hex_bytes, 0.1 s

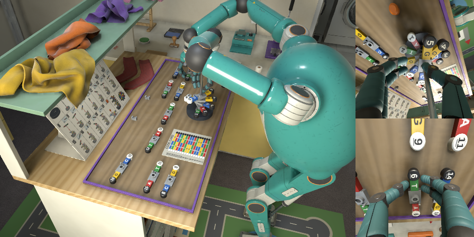R 55 902 1379, -3 100 9, -97 -5 23, 23, tips 0 -21 146, 12 20 147, -12 20 146. L 103 802 1125, -18 98 -13, 58 0 -82, 29, tips 0 23 145, 12 -22 146, -12 -22 146. Base. Camera 930, 0 66 75, 100 0 0

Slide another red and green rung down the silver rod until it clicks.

805801808800800800E0F8008178008007DE8008007E88008037FB8517F67F77FBC62800800800800800800800800800800800800
